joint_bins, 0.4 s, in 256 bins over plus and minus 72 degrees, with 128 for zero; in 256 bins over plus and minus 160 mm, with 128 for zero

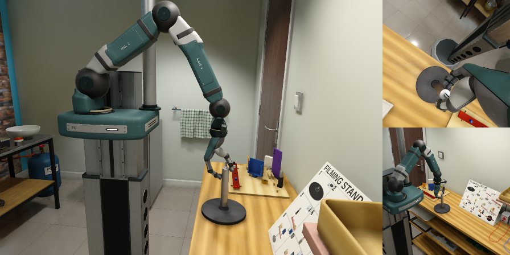R joints -94 43 110 27 -165, 51 483 165, 11 59 -80, -15 -79 -60, 36, tips 15 21 124, 24 72 125, 6 72 125. Torso joints 836. Base. Camera 881 432 511, -97 -9 -21, -10 99 2

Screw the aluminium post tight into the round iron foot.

126 130 123 131 172 89 128 126 128 128 123 128 128 129 128 128 128 128 128
